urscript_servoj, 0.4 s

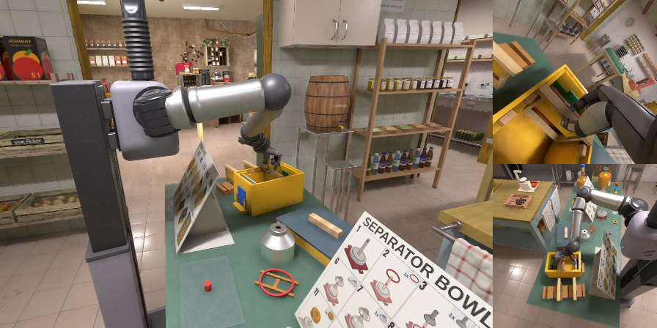R joints 103 20 55 110 -135 -61 106, 492 28 136, 5 -1 -100, 100 6 5, 7, tips 13 25 104, 13 51 106, 6 38 53, -8 36 47. Torso joints 827. Base. Camera 3 -819 517, 38 86 -34, 91 -41 -1
servoj([1.7946, 0.3498, 0.9597, 1.9147, -2.3489, -1.0655, 1.8578])
rq_move(234)
set_thumb([0.013, 0.025, 0.104])
set_index([0.013, 0.051, 0.106])
set_middle([0.006, 0.038, 0.053])
set_ring([-0.008, 0.036, 0.047])
set_torso([0.827])
set_base([0.000, 0.000, 0.0000])

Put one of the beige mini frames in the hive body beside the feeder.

servoj([1.7652, 0.3385, 0.9452, 1.8980, -2.3841, -1.0599, 1.8800])
rq_move(255)
set_thumb([0.015, 0.036, 0.101])
set_index([0.015, 0.040, 0.102])
set_ring([-0.008, 0.037, 0.046])
set_base([0.000, 0.000, -0.0003])
